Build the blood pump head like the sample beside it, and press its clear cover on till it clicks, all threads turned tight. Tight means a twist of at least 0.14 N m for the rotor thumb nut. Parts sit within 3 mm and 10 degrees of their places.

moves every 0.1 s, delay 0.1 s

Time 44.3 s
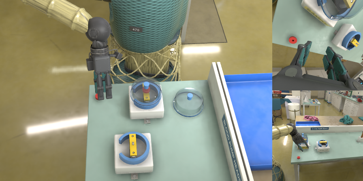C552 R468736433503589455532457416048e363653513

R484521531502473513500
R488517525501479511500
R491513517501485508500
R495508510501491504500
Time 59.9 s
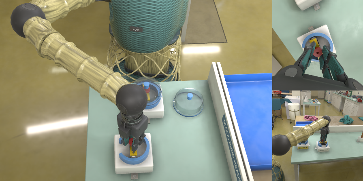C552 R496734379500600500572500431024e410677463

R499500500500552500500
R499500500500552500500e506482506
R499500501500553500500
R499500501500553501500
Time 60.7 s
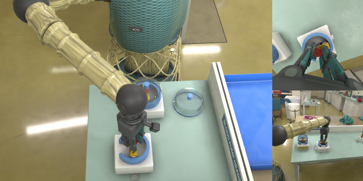C552 R496734379500600500432500426024e415664467

R499500501501552500500
R499500501501552501500
R499500501500553501500
R499500501500553500500
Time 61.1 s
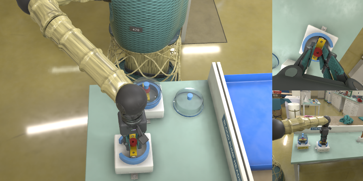C552 R496734379500600500400500495024e419657470

R499500501501552500500e517480508
R499500501501552501500
R499500501500553501500
R499500501500553501500
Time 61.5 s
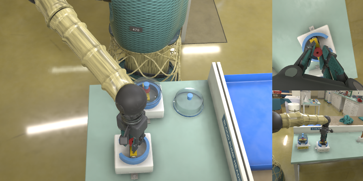C552 R496734379501600500425500566024e425649473

R499500501501552501500
R499500501500552501500
R499500500500553500500
R499501500501553500500
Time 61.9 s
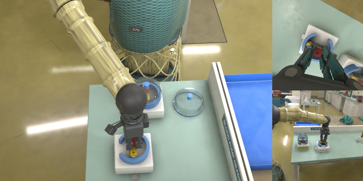C552 R496734379500600500493500600024e433642476

R499501500501552501500
R499501500501539501500e524488508
R499500500500518501500
hold
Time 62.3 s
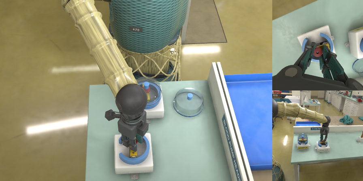C552 R496734379501600500560499580024e443636480

hold
R500500500500500500500
hold
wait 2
R500500500500500500513
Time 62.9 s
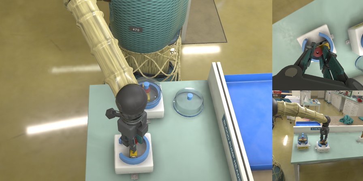C552 R496734379500600500563500578024e444636480

hold
hold
hold
R500500500500498500500
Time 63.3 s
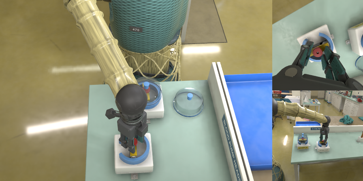C552 R496734379500600500563499578037e444636480

R500500500500480501500
R500500501500460501500e470517489
R499500500500450500500
R498501500500448499500
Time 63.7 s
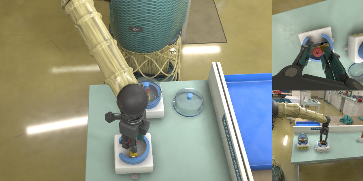C552 R496734379499600500537500593037e438639478

R501500500500448500500
R502499500500448500500
R500500500500448500500
R499501500500448500500
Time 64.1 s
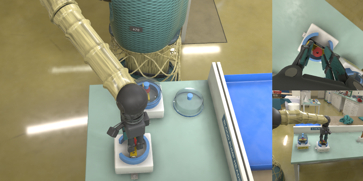C552 R496734379500600500460500592037e427647474

R500500501500448500500
R501500500500449500500
R500500500500451500500
R500500500500453500500e492512495
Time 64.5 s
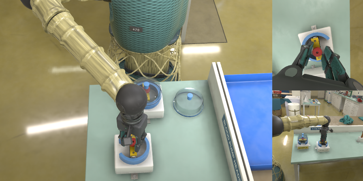C552 R495734379500600500407500537037e420655470

R500500500500452500500e495508497
R501500501500450501500
R501500500500449501500
R500500500500448500500
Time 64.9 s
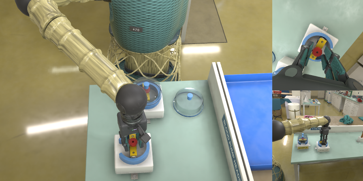C552 R495734379500600500406500466037e417660468

R500500500500448500500
R500500500500448500500
R500500500500448500500
R500500500500448500500
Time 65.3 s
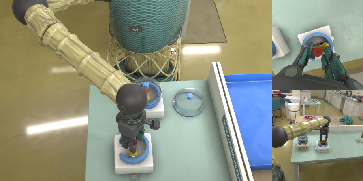C552 R495734379500600500458500409037e413667466

R501500501500448501500
R501500500500448501500
R500500500501448500500
R500500500501448500500
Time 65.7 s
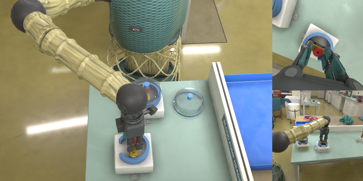C552 R496734379499600500534500406037e411674464

R500500500500448500500
R501500501500448500500
R500500500500448500500
R500501500500448501500
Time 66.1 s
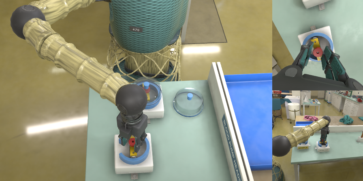C552 R496734379500600500590500457037e409679462

R500500500499461500500
R501499501500482500500
hold
hold
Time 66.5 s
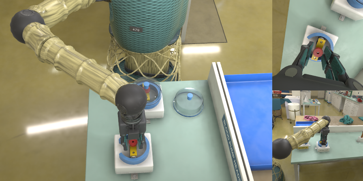C552 R495734379500600500599500511037e408683461

R500500500500501500484
hold
R500500500500500500500
R499500500500500500494
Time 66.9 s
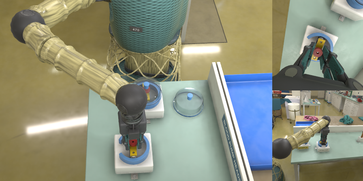C552 R496734379500600500599500511024e408683461

hold
hold
hold
R500500500500513500500
R500500500500535500500
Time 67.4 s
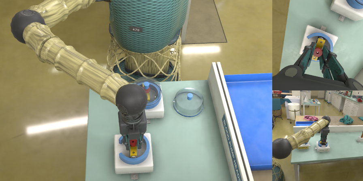C552 R496734379500600500599500511024e408683461

R499500500500549500500
R499500500500552500500
R499500500500552500500
R499500500500553500500
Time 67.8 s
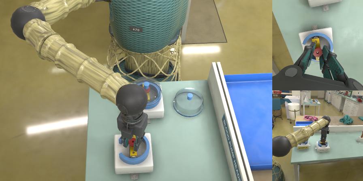C552 R496734379500600500587500451024e409679462

R499500500500553500500
R499500500500553500500
R499501500500553500500
R499501500500553500500
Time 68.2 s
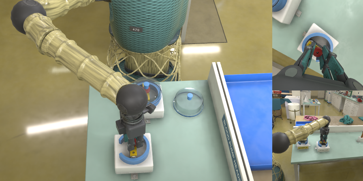C552 R496734379500600500527500404024e411673464

R499501500500553500500
R499501501500553500500
R499501501500553501500
R499501501500553501500
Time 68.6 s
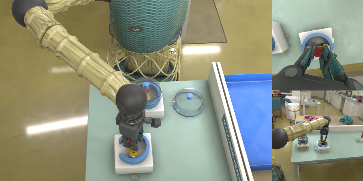C552 R496734379501600500451500413024e413668466

R499501501500553500500
R499501501500553500500e511480507
R499501501500553500500
R499501501501553500500
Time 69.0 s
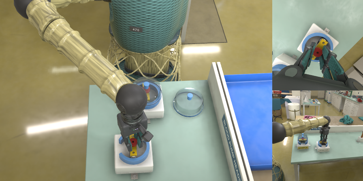C552 R496734379500600500404500473024e417660468

R499501501501552500500
R499501501500553501500
R499501501500553501500
R499501501500553500500
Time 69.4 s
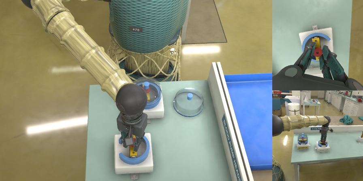C552 R496734379500600500413500549024e422653471

R499501501500553500500
R499501500500553500500e522481509
R499501500500553500500
R499501500500553501500
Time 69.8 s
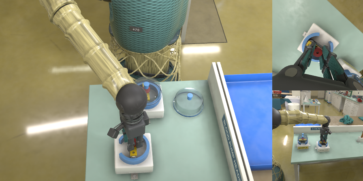C552 R496734379501600500473500596024e429645475

R499501500501552501500
R499501500500552500500
R499501500500539500500
R499501500500518501500
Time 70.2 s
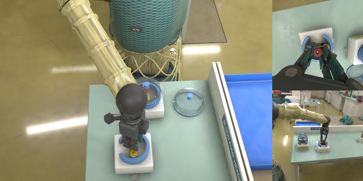C552 R496734379500600500549500587024e439638479

hold
hold
R500500500500500500500
hold
hold
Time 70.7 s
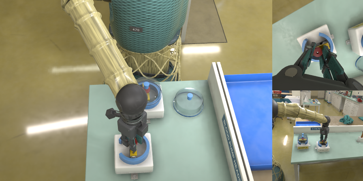C552 R496734379500600500562500578024e441637479

hold
R500500500500500500513
hold
hold
hold
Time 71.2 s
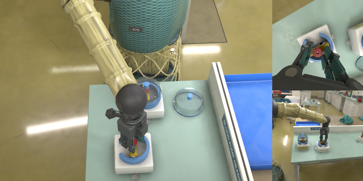C552 R496734379500600500563500578037e441637479

R500500500500497500500
R500500500500480501500
R500501500500460501500
R499501500500451500500
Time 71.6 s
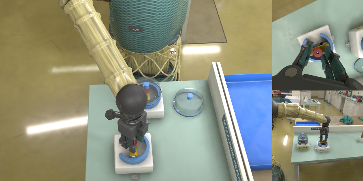C552 R496734379500600500552500585037e440638479

R499500500500449500500
R500499500500448500500
R501500500500447500500
R500500500500448500500
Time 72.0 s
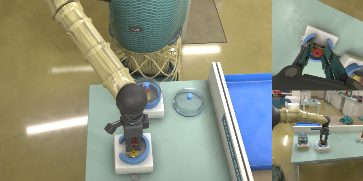C552 R496734379500600500479500598037e430645475

R500500500500448501500
R500500500500448501500e488515493
R501500500501448500500
R500500500501448500500
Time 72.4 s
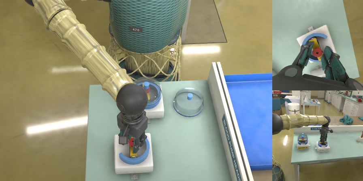C552 R496734379500600500416500554037e422653471

R500500500500448500500
R500500501500448500500
R500500501500448500500
R500501500500448500500
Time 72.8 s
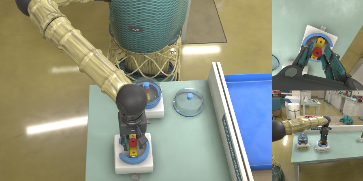C552 R495734379500600500402500479037e417660468

R501500500500450501500
R501499500500468500500
R500500500500488500500
hold
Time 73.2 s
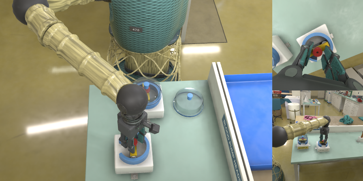C552 R496734379500600500436500423037e414666466

hold
R501499500
hold
hold
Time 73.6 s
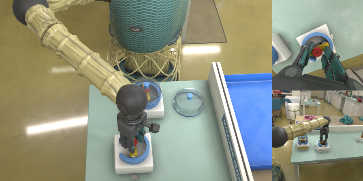C552 R495734379500600500438500422037e414667466

R501499500
hold
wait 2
R500500501500500500484
hold
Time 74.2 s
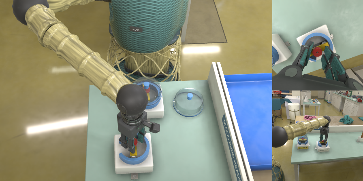C552 R496734379500600500437500422037e414666466

hold
hold
hold
hold
hold
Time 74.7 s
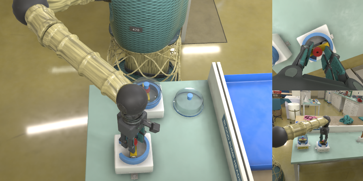C552 R496734379500600500437500422036e414666466

hold
R500500499500510500494
R500500499500531500500
R500500500500547500500
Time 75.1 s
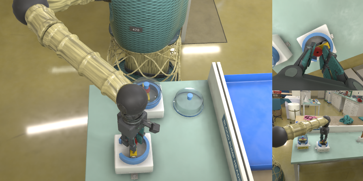C552 R496734379500600500433500426024e414666466

R500500500500552500500
R500500500500553500500
R500500500500553500500e512480508
R500500500499553500500
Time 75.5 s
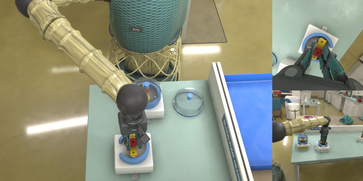C552 R496734379500600500400500490024e418660468

R500500500499553500500
R500500499500553500500
R500500499500553500500
R500500499499543500500
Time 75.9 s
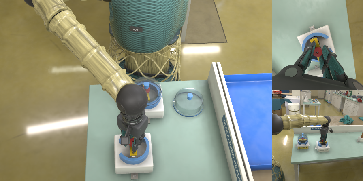C552 R496734379500600500423500564024e424652472

R500500499499522500500
hold
hold
R500500499500508500500
